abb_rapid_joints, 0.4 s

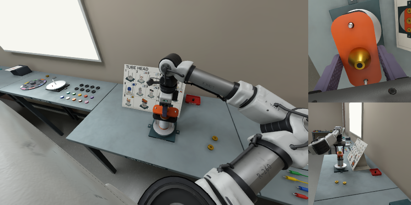R joints 39 104 -69 122 -67 100 -17, 580 155 175, 0 0 -100, 97 24 0, 58. Torso joints 597. Base. Camera 243 39 545, 65 35 -68, 47 -88 0
MoveAbsJ [39.4,103.6,-69.1,122.1,-67.4,99.8,-16.7], vmax, fine, tool0;
g_MoveTo 57.7;
Set_torso [597.4];
Set_base [0.0,0.0,0.0];

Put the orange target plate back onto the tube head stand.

MoveAbsJ [39.5,103.1,-69.8,122.7,-68.1,99.3,-16.6], vmax, fine, tool0;
g_MoveTo 47.7;
